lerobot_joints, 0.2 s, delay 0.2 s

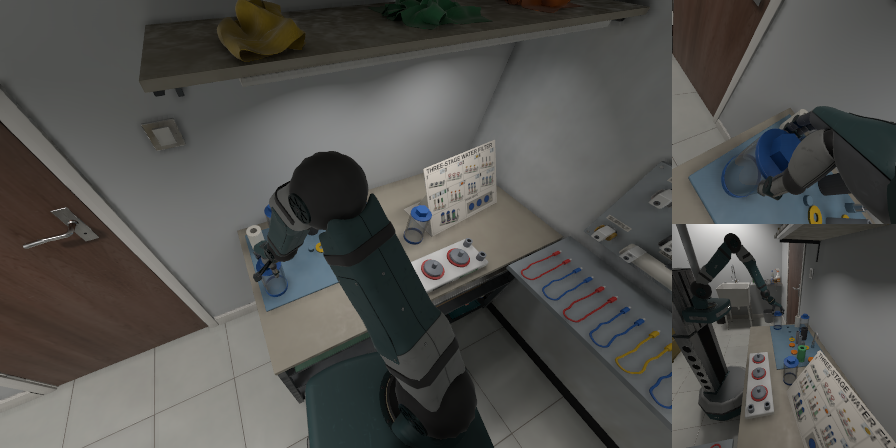R joints -32 38 117 -12 0, 507 295 159, 0 0 -100, 85 53 0, 72, tips 15 4 125, 24 91 126, 6 91 125. Torso joints 704. Base. Head -10 49. Camera 17 160 893, 65 -11 -75, -17 -98 0
{"j1.pos": -31.9, "j2.pos": 37.8, "j3.pos": 117.1, "j4.pos": -11.7, "j5.pos": -0.2, "grip.pos": 75, "thumb_x.pos": 15.3, "thumb_y.pos": 4.5, "thumb_z.pos": 124.8, "index_x.pos": 24.2, "index_y.pos": 91.3, "index_z.pos": 125.8, "middle_x.pos": 6.2, "middle_y.pos": 91.2, "middle_z.pos": 125.3, "t1.pos": 703.9, "forward.pos": 0.0, "left.pos": 0.0, "turn_left.pos": 0.0, "pan.pos": -10.0, "tilt.pos": 49.0}

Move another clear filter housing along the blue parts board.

{"j1.pos": -32.1, "j2.pos": 38.7, "j3.pos": 117.0, "j4.pos": -12.8, "j5.pos": 0.0, "grip.pos": 59, "thumb_x.pos": 17.2, "thumb_y.pos": 38.2, "thumb_z.pos": 120.9, "index_x.pos": 22.8, "index_y.pos": 73.7, "index_z.pos": 125.6, "middle_x.pos": 6.1, "middle_y.pos": 72.7, "middle_z.pos": 122.3, "t1.pos": 703.9, "forward.pos": 0.0, "left.pos": 0.0, "turn_left.pos": 0.0, "pan.pos": -10.0, "tilt.pos": 48.9}
